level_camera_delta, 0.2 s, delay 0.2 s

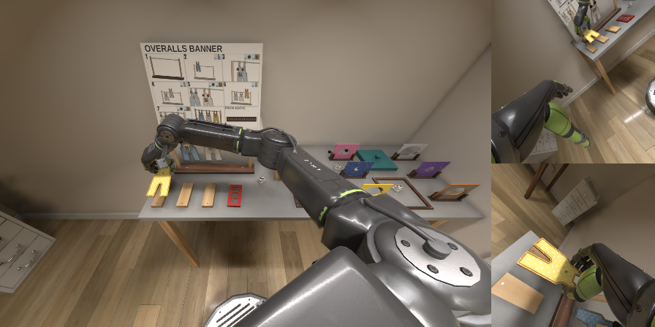R -307 445 426, 0 97 23, -100 1 -5, 45, tips 15 15 124, 21 75 126, 4 74 125, -12 74 122, -28 72 109. L -568 324 -54, 1 100 1, -11 1 -99, 96, tips 15 12 123, 21 -106 124, 4 -106 125, -13 -107 122, -28 -104 102. Base. Head -30 44. Camera 563, 0 69 72, 100 0 0

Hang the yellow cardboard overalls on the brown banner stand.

R600468517557499500485t500511498i500493499m500497499r500498500l500500500 L500500500500500500500 B500500500
